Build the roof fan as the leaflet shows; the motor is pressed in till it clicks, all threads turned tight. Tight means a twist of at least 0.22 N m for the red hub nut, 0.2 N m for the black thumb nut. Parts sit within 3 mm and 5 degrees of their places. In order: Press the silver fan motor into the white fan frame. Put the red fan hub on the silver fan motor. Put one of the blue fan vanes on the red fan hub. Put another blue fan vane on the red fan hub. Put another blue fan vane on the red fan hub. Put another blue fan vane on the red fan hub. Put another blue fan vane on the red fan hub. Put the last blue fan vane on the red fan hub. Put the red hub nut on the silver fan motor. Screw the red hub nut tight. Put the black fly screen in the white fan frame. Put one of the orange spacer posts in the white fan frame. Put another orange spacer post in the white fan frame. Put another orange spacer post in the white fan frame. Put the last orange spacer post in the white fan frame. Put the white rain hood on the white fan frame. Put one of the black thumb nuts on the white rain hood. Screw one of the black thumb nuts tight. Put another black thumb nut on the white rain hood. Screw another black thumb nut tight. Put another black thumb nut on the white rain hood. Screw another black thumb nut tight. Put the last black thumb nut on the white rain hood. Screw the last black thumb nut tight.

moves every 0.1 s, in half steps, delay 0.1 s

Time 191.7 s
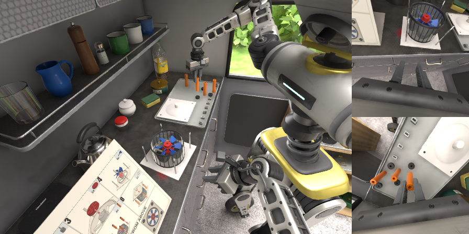C541 R515628470499600500410499456016e582545469 L513639334442571541558500581030e549600239

R462486403
R464486403e453526512
R464486403e447534512
R464484403
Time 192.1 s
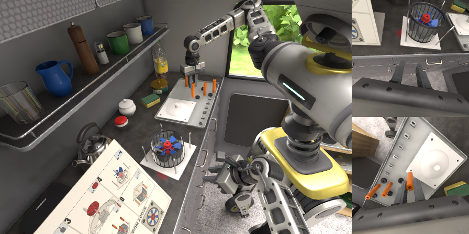C541 R507624449500600500410500456016e574548471 L513639334442571541558500581030e549600239

R464484403
R464486403500502500500
R466486403
R470484400
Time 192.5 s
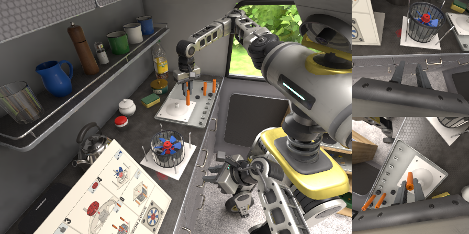C541 R500621427500600500410500456016e558556473 L513639334442571541558500581030e549600239

R474482400
R476484400
R478484400
R480482399
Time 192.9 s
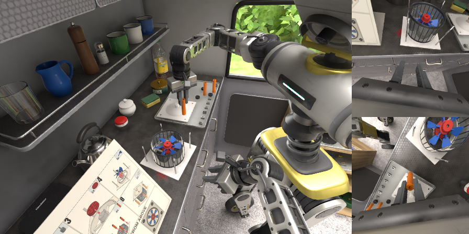C541 R495617405500600500410500457016e536568467 L513639334442571541558500581030e549600239

R480482399e404526434
R482484399
R481484397500502500500
R481486397e423492414
